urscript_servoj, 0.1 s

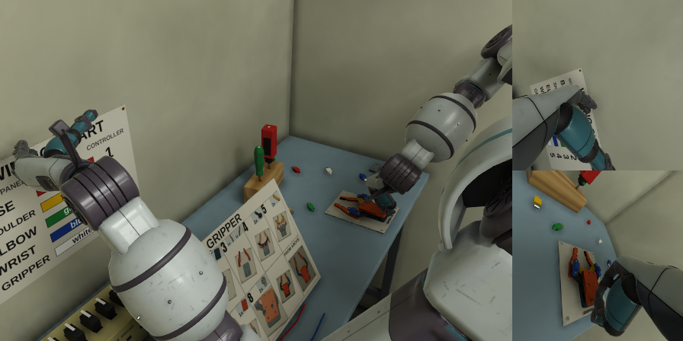R joints 79 77 -122 132 19 -93 113, 338 -470 49, -21 -28 -94, 73 -68 4, 0, tips 24 46 133, 28 68 135, 9 55 79. L joints 36 10 10 114 33 -67 98, 781 247 496, 64 -77 9, -72 -55 43, 119, tips 21 14 152, 30 -130 154, 6 -130 154. Torso joints 562. Base. Camera 83 677 868, 45 -72 -52, -85 -53 0
servoj([1.3732, 1.3472, -2.1240, 2.3061, 0.3305, -1.6162, 1.9734]) # right
rq_move(255) # right
set_thumb([0.024, 0.046, 0.133]) # right
set_index([0.028, 0.068, 0.135]) # right
set_middle([0.009, 0.055, 0.079]) # right
servoj([0.6320, 0.1729, 0.1735, 1.9895, 0.5782, -1.1735, 1.7078]) # left
rq_move(0) # left
set_thumb([0.021, 0.014, 0.152]) # left
set_index([0.030, -0.130, 0.154]) # left
set_middle([0.006, -0.130, 0.154]) # left
set_torso([0.562])
set_base([0.000, 0.000, 0.0000])

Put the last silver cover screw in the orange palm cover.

servoj([1.3714, 1.3462, -2.1242, 2.3041, 0.3289, -1.6138, 1.9746]) # right
set_thumb([0.025, 0.050, 0.131]) # right
set_index([0.028, 0.064, 0.133]) # right
set_middle([0.009, 0.055, 0.078]) # right
set_thumb([0.021, 0.013, 0.152]) # left
set_base([0.000, 0.000, 0.0001])
